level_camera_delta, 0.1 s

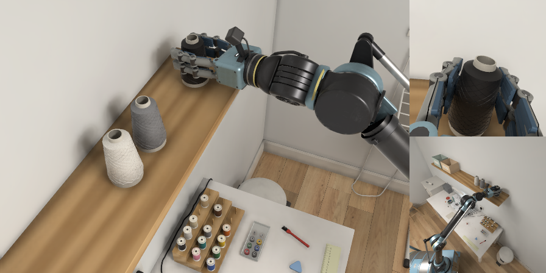R -53 522 722, -79 15 59, 60 -1 80, 54. Camera 2023, -3 74 67, 100 4 0

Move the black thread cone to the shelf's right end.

R499499499500500500485
